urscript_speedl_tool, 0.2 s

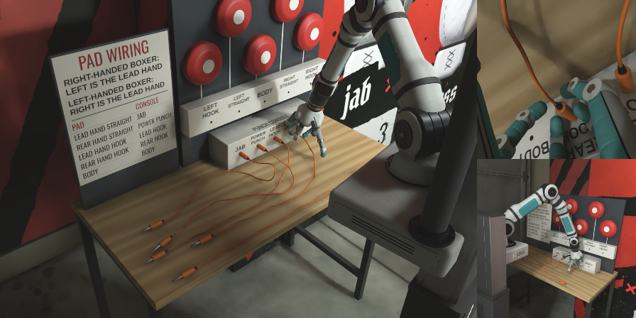R 234 887 1469, -22 94 27, -60 -35 72, 104, tips 0 -119 127, 19 -6 147, 18 25 147, -18 25 147, -20 -6 146. Base. Camera 942, 0 56 83, 100 -1 0

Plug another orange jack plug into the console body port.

speedl(in_tool([0.000, 0.000, -0.032, 0.00, 0.00, 0.00]), a=5)
rq_move(87)
set_thumb([0.000, 0.000, 0.000])
set_index([0.000, 0.000, 0.000])
set_middle([0.000, 0.000, 0.000])
set_ring([0.000, 0.000, 0.000])
set_little([0.000, 0.000, 0.000])
set_base([0.000, 0.000, 0.00])
